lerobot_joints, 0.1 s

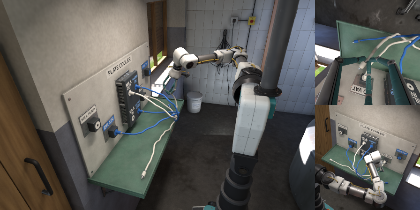R joints 102 83 -97 132 75 -85 -28, 503 -417 180, 31 -11 -94, 24 97 -3, 4, tips 0 -12 198, 3 5 199, -2 6 194. Torso joints 373. Base. Camera 99 709 782, 35 -79 -50, -92 -38 -4
{"j1.pos": 102.3, "j2.pos": 83.4, "j3.pos": -96.9, "j4.pos": 132.0, "j5.pos": 75.1, "j6.pos": -84.8, "j7.pos": -27.6, "grip.pos": 2, "thumb_x.pos": 0.0, "thumb_y.pos": -11.9, "thumb_z.pos": 197.8, "index_x.pos": 2.9, "index_y.pos": 5.3, "index_z.pos": 198.5, "middle_x.pos": -1.6, "middle_y.pos": 6.3, "middle_z.pos": 194.1, "t1.pos": 373.5, "forward.pos": 0.0, "left.pos": 0.0, "turn_left.pos": 0.0}

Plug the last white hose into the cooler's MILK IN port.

{"j1.pos": 110.4, "j2.pos": 76.9, "j3.pos": -97.4, "j4.pos": 133.9, "j5.pos": 82.3, "j6.pos": -88.7, "j7.pos": -30.5, "grip.pos": 39, "thumb_x.pos": 0.0, "thumb_y.pos": 29.5, "thumb_z.pos": 176.2, "index_x.pos": -44.9, "index_y.pos": -25.8, "index_z.pos": 161.7, "middle_x.pos": 35.2, "middle_y.pos": -20.7, "middle_z.pos": 168.3, "t1.pos": 373.6, "forward.pos": -0.1, "left.pos": -0.1, "turn_left.pos": 0.0}
